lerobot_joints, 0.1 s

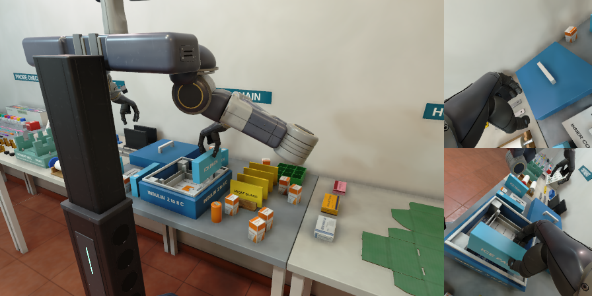R joints 69 65 -95 121 92 -71 -40, 308 -113 201, -5 1 -100, 0 100 1, 27, tips 16 25 124, 24 68 126, 6 67 125, -10 43 56, -22 42 51. L joints 53 27 -8 119 32 -113 -24, 383 389 252, 0 0 -100, -100 0 0, 48, tips 15 -15 124, 23 -78 125, 6 -78 125, -10 -40 66, -21 -39 60. Torso joints 708. Base. Camera -495 -605 589, 82 44 -36, 48 -88 0
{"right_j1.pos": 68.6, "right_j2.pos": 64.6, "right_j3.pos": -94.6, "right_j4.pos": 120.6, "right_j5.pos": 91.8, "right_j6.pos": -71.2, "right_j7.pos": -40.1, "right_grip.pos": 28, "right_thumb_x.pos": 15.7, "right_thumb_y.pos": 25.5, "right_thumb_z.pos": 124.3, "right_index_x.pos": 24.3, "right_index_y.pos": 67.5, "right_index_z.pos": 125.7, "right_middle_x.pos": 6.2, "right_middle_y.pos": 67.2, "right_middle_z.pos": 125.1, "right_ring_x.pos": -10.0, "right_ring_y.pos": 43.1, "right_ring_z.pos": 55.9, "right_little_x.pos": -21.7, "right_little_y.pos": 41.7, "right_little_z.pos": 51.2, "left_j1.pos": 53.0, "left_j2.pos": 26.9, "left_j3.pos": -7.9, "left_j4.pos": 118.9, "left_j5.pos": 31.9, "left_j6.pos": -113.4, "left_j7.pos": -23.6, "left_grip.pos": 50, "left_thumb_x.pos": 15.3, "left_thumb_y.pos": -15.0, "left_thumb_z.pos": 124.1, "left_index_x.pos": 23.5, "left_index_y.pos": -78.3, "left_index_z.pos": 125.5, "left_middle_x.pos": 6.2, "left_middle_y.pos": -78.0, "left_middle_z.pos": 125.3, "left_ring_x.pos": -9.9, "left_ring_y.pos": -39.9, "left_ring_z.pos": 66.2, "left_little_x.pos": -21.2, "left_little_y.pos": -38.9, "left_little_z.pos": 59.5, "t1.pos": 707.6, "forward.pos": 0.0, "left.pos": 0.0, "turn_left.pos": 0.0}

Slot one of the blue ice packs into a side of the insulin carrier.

{"right_j1.pos": 67.0, "right_j2.pos": 64.0, "right_j3.pos": -94.7, "right_j4.pos": 117.7, "right_j5.pos": 93.8, "right_j6.pos": -72.3, "right_j7.pos": -40.2, "right_grip.pos": 12, "right_thumb_x.pos": 18.2, "right_thumb_y.pos": 57.6, "right_thumb_z.pos": 112.2, "right_index_x.pos": 21.7, "right_index_y.pos": 49.1, "right_index_z.pos": 119.8, "right_middle_x.pos": 5.6, "right_middle_y.pos": 53.5, "right_middle_z.pos": 119.8, "right_ring_x.pos": -10.2, "right_ring_y.pos": 43.4, "right_ring_z.pos": 55.6, "right_little_x.pos": -21.0, "right_little_y.pos": 40.9, "right_little_z.pos": 52.1, "left_j1.pos": 53.1, "left_j2.pos": 26.8, "left_j3.pos": -7.9, "left_j4.pos": 118.9, "left_j5.pos": 31.9, "left_j6.pos": -113.4, "left_j7.pos": -23.7, "left_grip.pos": 50, "left_thumb_x.pos": 15.2, "left_thumb_y.pos": -14.4, "left_thumb_z.pos": 124.3, "left_index_x.pos": 23.4, "left_index_y.pos": -78.5, "left_index_z.pos": 125.5, "left_middle_x.pos": 7.0, "left_middle_y.pos": -78.3, "left_middle_z.pos": 125.4, "left_ring_x.pos": -9.9, "left_ring_y.pos": -39.9, "left_ring_z.pos": 66.7, "left_little_x.pos": -20.5, "left_little_y.pos": -38.9, "left_little_z.pos": 59.5, "t1.pos": 707.8, "forward.pos": 0.0, "left.pos": -0.1, "turn_left.pos": 0.0}
